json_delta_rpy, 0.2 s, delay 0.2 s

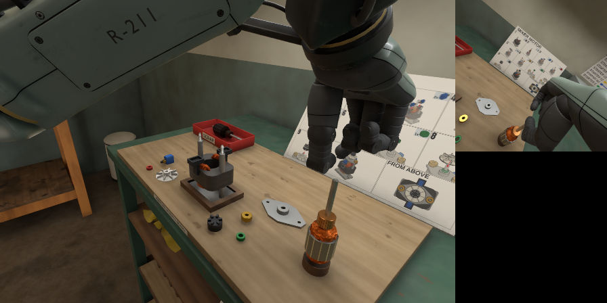R 748 -112 195, 6 2 -100, 93 36 6, 6, tips 23 38 129, 24 74 130, 8 52 89, -14 49 80. Camera 524 -346 350, 27 86 -43, 96 -29 2

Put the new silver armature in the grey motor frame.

{"arm": {"position": {"x": -0.1, "y": -0.7, "z": -0.5}, "grip": 0.05}}
